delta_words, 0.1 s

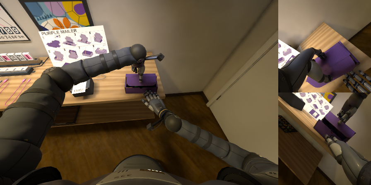R 71 582 333, -16 91 38, -35 -41 84, 29, tips 55 104 74, 27 143 96, 4 152 103, -18 145 98, -40 123 85. L 9 445 471, 1 99 -12, 1 -12 -99, 66, tips 15 -6 125, 24 -86 126, 6 -89 126, -10 -40 66, -21 -39 59. Base. Head 0 52. Camera 1360, 0 79 62, 100 0 0

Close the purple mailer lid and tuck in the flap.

R right 0 tipaway 0 open 1t500500500m500501498l500499499 L right 1 down 4 away 1 tipaway 3 close 2t500495500i499499500m500502499r500499498l500500499 B500500500 E499500
